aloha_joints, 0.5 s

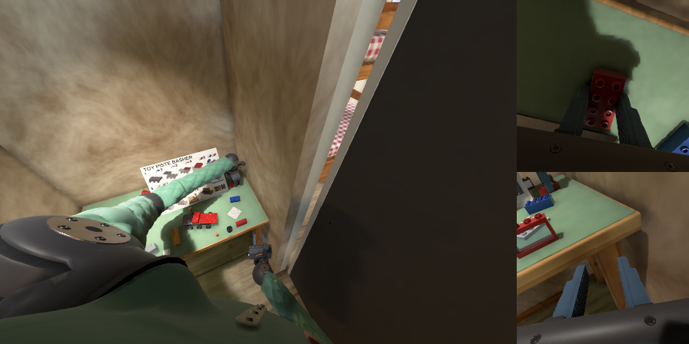R joints 2 12 -64 93 -60 -35 79, 504 210 -7, 82 47 -33, 48 -88 -5, 35. L joints 26 42 -34 73 49 -80 -23, 767 514 16, 0 0 -100, -58 -82 0, 31. Torso joints 901. Base. Head 25 45. Camera 133 40 912, 64 30 -71, 42 -91 0
[0.454, 0.733, -0.602, 1.283, 0.851, -1.399, -0.398, 0.28, 0.038, 0.218, -1.121, 1.618, -1.054, -0.610, 1.380, 0.31, 0.901, 0.000, 0.000, 0.000, 0.437, 0.786]

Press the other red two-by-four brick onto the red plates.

[0.444, 0.747, -0.598, 1.335, 0.852, -1.419, -0.377, 0.19, 0.038, 0.218, -1.121, 1.617, -1.055, -0.610, 1.380, 0.31, 0.901, 0.000, 0.000, 0.000, 0.434, 0.785]
